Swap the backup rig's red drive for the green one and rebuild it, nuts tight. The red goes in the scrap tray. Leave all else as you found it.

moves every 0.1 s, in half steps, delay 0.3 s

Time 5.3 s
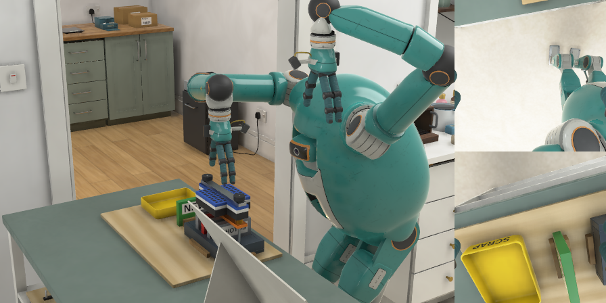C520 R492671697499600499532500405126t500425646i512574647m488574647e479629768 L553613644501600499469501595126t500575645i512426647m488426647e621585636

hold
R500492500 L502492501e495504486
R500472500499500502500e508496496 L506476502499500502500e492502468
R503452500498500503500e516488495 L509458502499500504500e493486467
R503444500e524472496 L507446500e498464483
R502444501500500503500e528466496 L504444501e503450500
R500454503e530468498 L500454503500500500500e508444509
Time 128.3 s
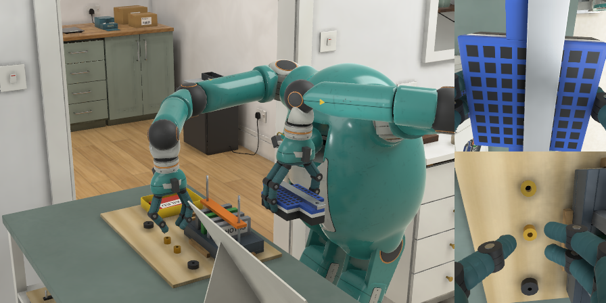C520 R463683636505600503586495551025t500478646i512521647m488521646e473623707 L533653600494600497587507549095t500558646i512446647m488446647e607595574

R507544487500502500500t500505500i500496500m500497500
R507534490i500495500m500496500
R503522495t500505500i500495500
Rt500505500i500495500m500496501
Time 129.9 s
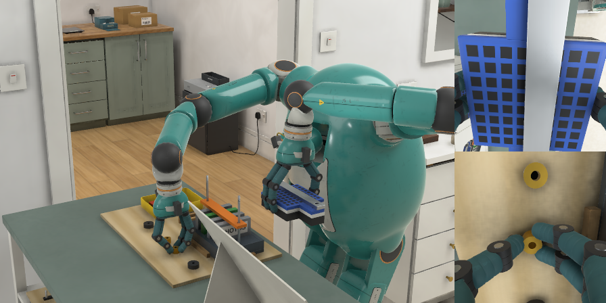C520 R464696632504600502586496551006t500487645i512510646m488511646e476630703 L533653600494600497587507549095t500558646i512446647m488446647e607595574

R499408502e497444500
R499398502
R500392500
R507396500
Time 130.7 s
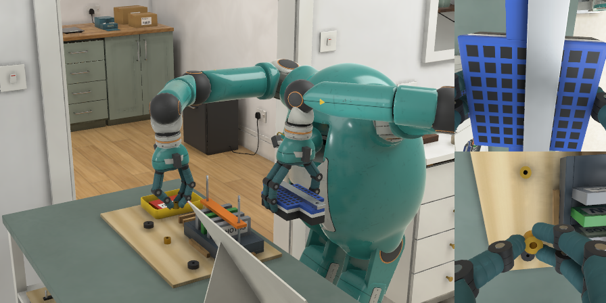C520 R465663632505600502586495551006t500488645i512510646m488512646e476613703 L533653600494600497587507549095t500558646i512446647m488446647e607595574

R604490486
R604498486
R594504486500498500500
R577510489
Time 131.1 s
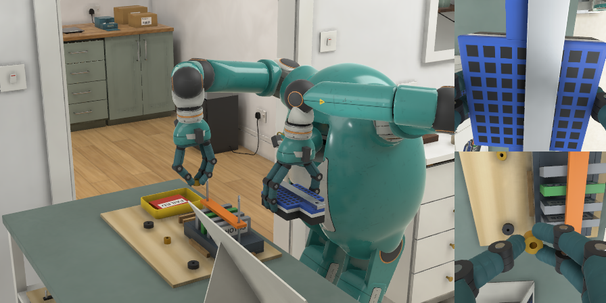C520 R478651630505600502586495551006t500488645i512510646m488512646e479605702 L533653600493600497587507549095t500558646i512446647m488446647e607594574

R546518494
R517522497
R503516500
hold
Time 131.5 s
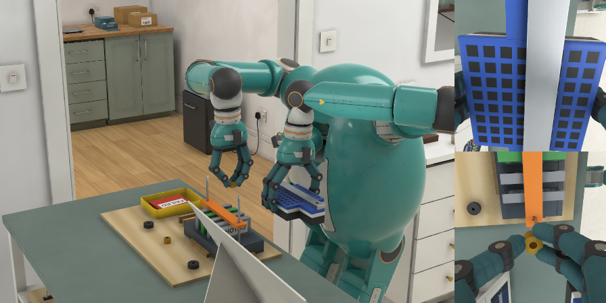C520 R501651627504600502586495551006t500488645i512510646m488512646e483605697 L533653600494600497587507549095t500558646i512446647m488446647e607594574

hold
hold
R498504499
R497508498
R497512498
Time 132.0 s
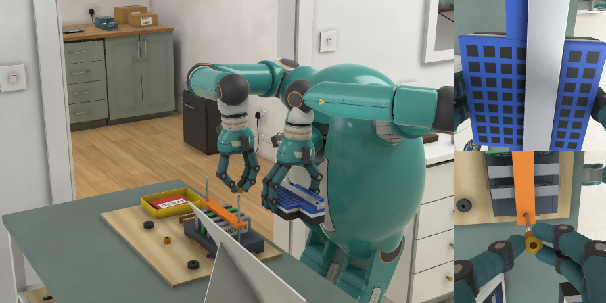C520 R503654627505600502586495551006t500488645i512510646m488512646e483607696 L533653600494600497587507549095t500558646i512446647m488446647e607594574

R498512499
R500512500
R502510501
R502510501
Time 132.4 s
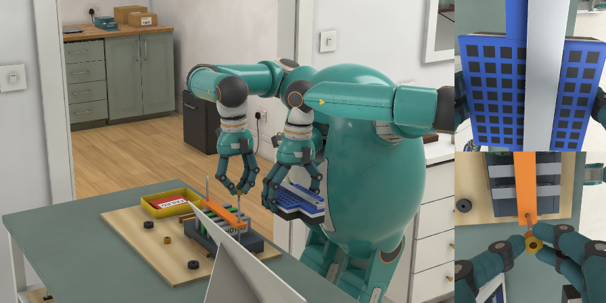C520 R503656626505600502586495551006t500488645i512510646m488512646e483608696 L533653600494600497587507549095t500558646i512446647m488446647e607594574

R500512500e497500500
R500512500e497500500
R500510500e499504502
R500508500e499504502
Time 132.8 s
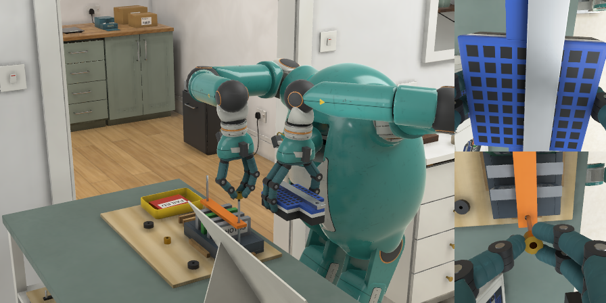C520 R503658626505600503586494551006t500488645i512510646m488512646e483610696 L533653600494600497587507549095t500558646i512446647m488446647e607594574

R500500500
hold
hold
hold
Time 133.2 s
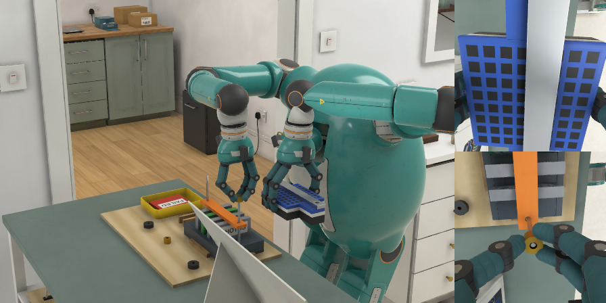C520 R503660626505600502586495551006t500488645i512510646m488512646e482610696 L533653600493600497587507549095t500558646i512446647m488446647e607594574

hold
hold
R499506502
R499516502
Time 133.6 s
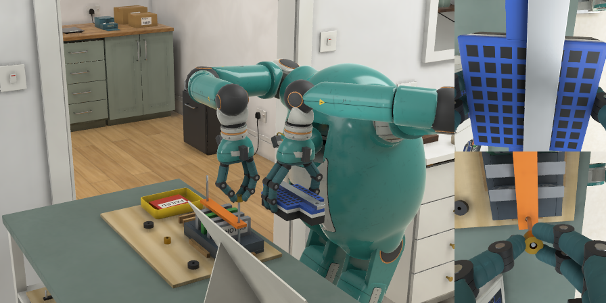C520 R503660626505600502586494551006t500488645i512510646m488512646e482610696 L533653600494600497587507549095t500558646i512446647m488446647e607595574

R500530500
R501540498
R501544498
R502542501
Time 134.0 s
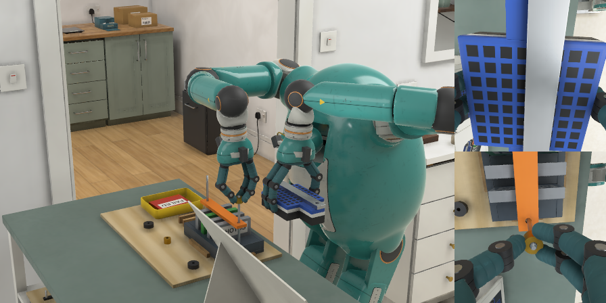C520 R503662626505600503586494551006t500488645i512510646m488512646e482611696 L533653600494600497587507549095t500558646i512446647m488446647e607595574

R502532501
R500520500t500508497i500493497m500494498
R500510500t500503499i500498499m500498499
R500506500t500499500i500501500m500501500
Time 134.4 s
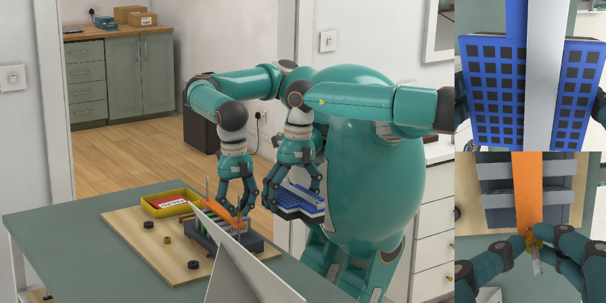C520 R503671626505600503586494551006t500488645i512510646m488512646e481616696 L533653600494600497587507549095t500558646i512446647m488446647e607595574

Rt500498500i500502500m500502500
Rt500497500i500503500m500503500
R500500500t500496500i500504500m500504500
Rt500493500i500509500m500508500
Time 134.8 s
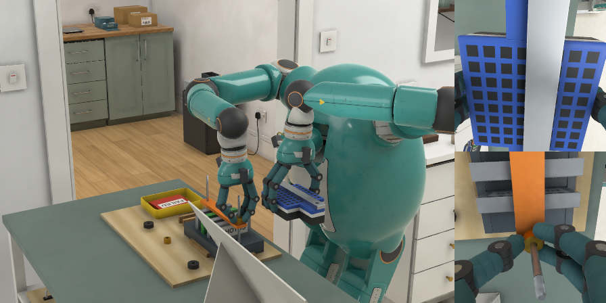C520 R503674626505600503586494552008t500487645i512511647m488513646e481618696 L533653600494600497587507549095t500558646i512446647m488446647e607595574

Rm500505500
Ri500505500
Rm500501500
hold
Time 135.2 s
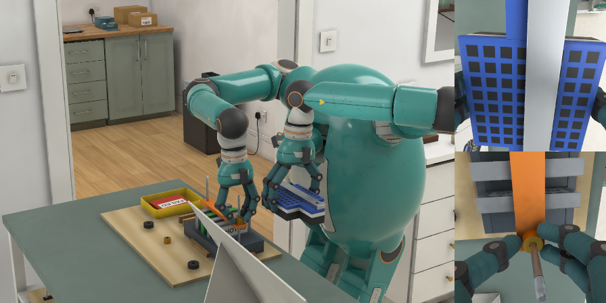C520 R503674626505600503586494551018t500482645i512516647m488517646e481618696 L533653600494600497587507549095t500558646i512446647m488446647e607595574

R500498500
R500488500
R500472500
R499446502
R492426504
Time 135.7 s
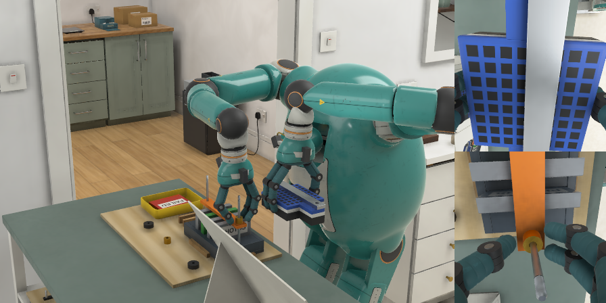C520 R503674626505600503586494551025t500478645i512521647m488521646e481618696 L533653600494600497587507549095t500558646i512446647m488446647e607595574

R471420513e494452515
R448432524
R426456535
R413484543
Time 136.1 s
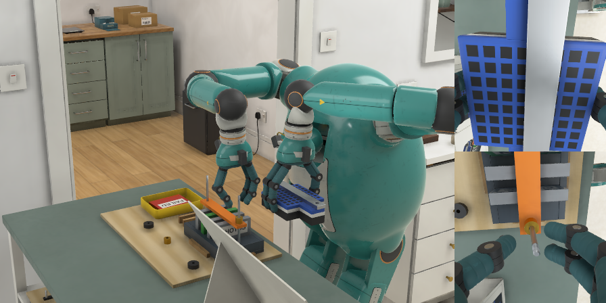C520 R501661627505600502586495551025t500478645i512521647m488521646e481612696 L533653600493600497587507549095t500558646i512446647m488446647e607595574

R407498544
R407500544
R407500544e472498546
R407506544e477498543
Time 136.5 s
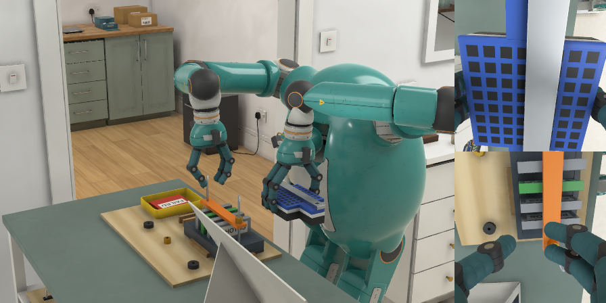C520 R485653635505600502586494551025t500478645i512521647m488521646e476607705 L533653600494600497587507549095t500558646i512446647m488446647e607595574

R415526540
R427548534
R453576521
R481592509
